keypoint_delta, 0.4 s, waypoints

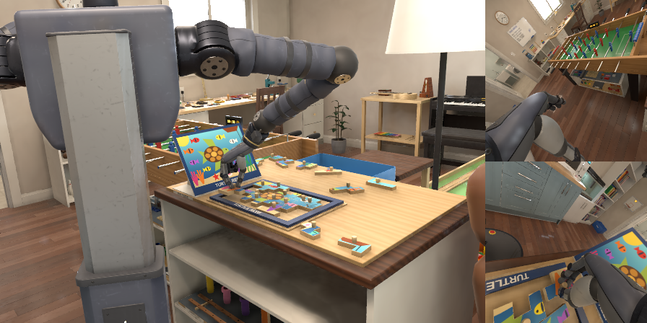R -47 406 1271, 0 100 0, -99 0 12, 4, tips 15 37 125, 25 55 126, 6 57 125, -10 41 63, -21 39 58. L -582 86 1373, 0 100 0, 16 0 -99, 96, tips 15 12 123, 21 -106 124, 4 -106 125, -13 -107 122, -28 -104 102. Base. Camera 473, -1 25 97, 100 5 0

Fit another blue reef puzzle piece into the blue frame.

R505510501492500499501500499t500504499i498497499m500499499r500500500l500500500 L500500500
